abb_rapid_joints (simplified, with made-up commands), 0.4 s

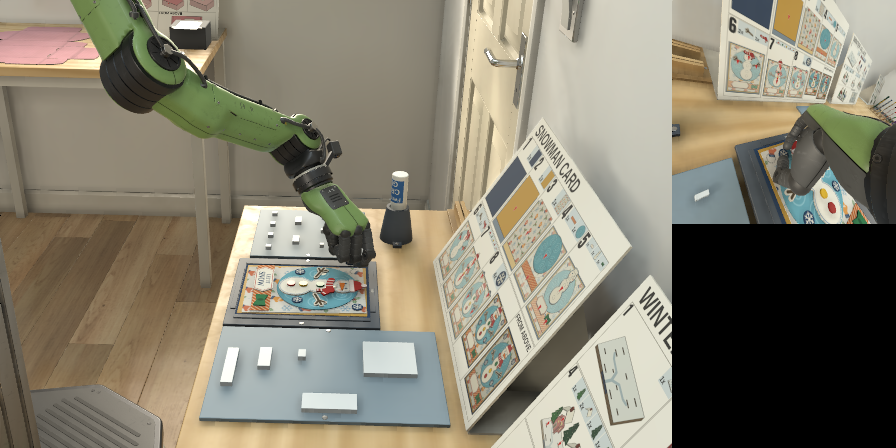R joints -14 41 72 -69 112, 260 -590 21, 1 -9 -100, -25 -97 8, 4, tips 18 33 106, 18 60 108, 7 44 67, -10 42 59. Torso joints 854. Base. Camera -655 -1191 645, 74 51 -45, 58 -82 2
MoveAbsJ [-14.4,40.9,72.4,-69.3,111.5], v10, fine, tool0;
g_MoveTo 4.0;
Set_thumb [17.8,32.6,106.4];
Set_index [18.1,59.6,108.0];
Set_middle [6.6,43.5,67.0];
Set_ring [-9.9,41.7,59.5];
Set_torso [853.9];
Set_base [0.0,0.0,0.0];

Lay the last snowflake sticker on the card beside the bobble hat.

MoveAbsJ [-14.3,40.9,72.5,-69.4,111.5], v10, fine, tool0;
g_MoveTo 1.2;
Set_thumb [17.6,33.7,105.4];
Set_index [18.2,56.6,106.3];
Set_middle [6.6,43.6,67.1];
Set_ring [-10.0,41.6,59.6];
Set_base [-0.7,0.0,0.1];
